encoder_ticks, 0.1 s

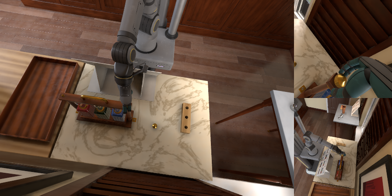R joints 22 6 16 111 13 29 -24, 510 -20 253, -2 -2 -100, 99 13 -2, 35, tips 13 16 104, 20 63 105, 5 63 105. Torso joints 574. Base. Camera 705 44 802, -39 2 -92, -13 99 8
2299,2117,2227,3306,2192,2381,1777,35,13,16,104,20,63,105,5,63,105,574,0,0,2048

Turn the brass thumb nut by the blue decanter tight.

2421,2214,2288,3194,2427,2579,1230,36,13,16,104,20,64,105,5,63,105,574,0,0,2048
